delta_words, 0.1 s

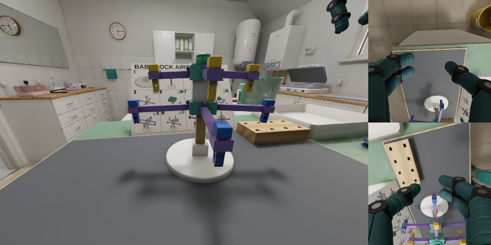R 327 -104 285, 1 100 0, -1 0 -100, 27, tips 0 -22 145, 12 22 147, -12 22 146. L -420 -101 174, 0 100 0, -6 0 100, 46, tips 0 32 145, 12 -31 147, -12 -31 146. Base. Head -9 20. Camera 210, 0 34 94, 100 0 0

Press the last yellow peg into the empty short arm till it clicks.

done
